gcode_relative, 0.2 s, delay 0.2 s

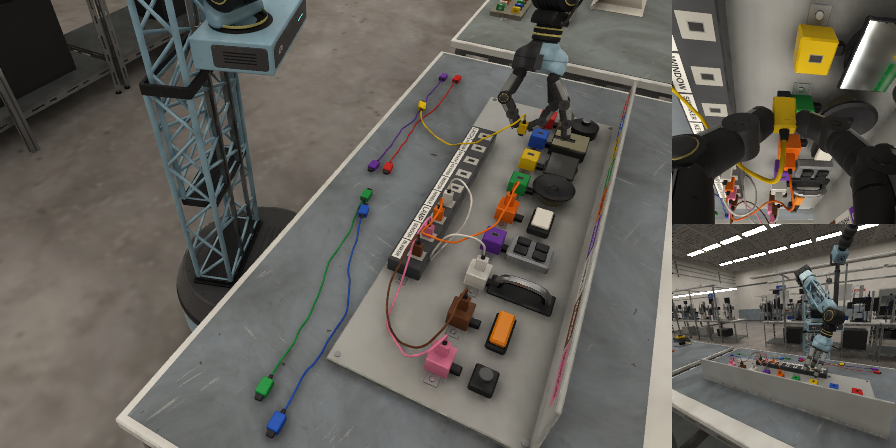R 773 -123 135, -4 -34 -94, 97 -24 4, 12, tips 0 -19 174, 30 94 176, 0 17 177, -30 94 177. Base. Camera 528 -1200 773, -13 71 -69, 98 18 0

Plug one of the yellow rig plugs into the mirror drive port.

G91 G1 X11.7 Y0.4 Z-15.5 A-0.4 B0.2 C-0.5 S0.1
